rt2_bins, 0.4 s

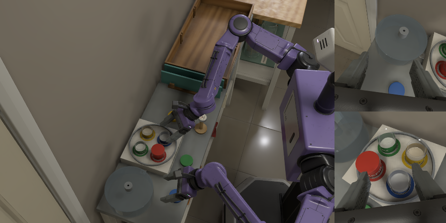R 581 -29 122, 68 29 -68, 40 -92 1, 73. L 554 245 188, 73 -1 -68, -1 -100 0, 73. Camera 490 764 1395, 6 -57 -82, -100 -10 -1

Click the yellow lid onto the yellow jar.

0 110 60 115 130 127 116 57 128 128 128 128 128 128 58
